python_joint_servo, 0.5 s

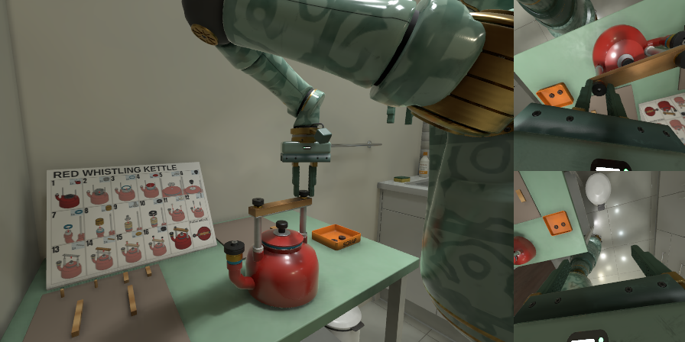R joints 164 51 -138 110 -86 108 -172, 381 -297 410, 3 1 -100, -1 -100 -1, 110. L joints 126 41 -122 127 -100 82 -159, 362 173 220, 0 0 -100, 53 85 0, 25. Torso joints 389. Base. Camera -42 570 345, 83 -54 -13, -54 -84 0
right.servo_j([2.861, 0.893, -2.409, 1.927, -1.509, 1.884, -3.009])
right.gripper.move(0.110)
left.servo_j([2.194, 0.724, -2.122, 2.214, -1.747, 1.431, -2.781])
left.gripper.move(0.025)
torso.move(0.389)
base.move(0.000, 0.000, 0.000)

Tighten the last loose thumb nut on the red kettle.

left.servo_j([2.176, 0.733, -2.104, 2.210, -1.759, 1.448, -2.501])
left.gripper.move(0.035)
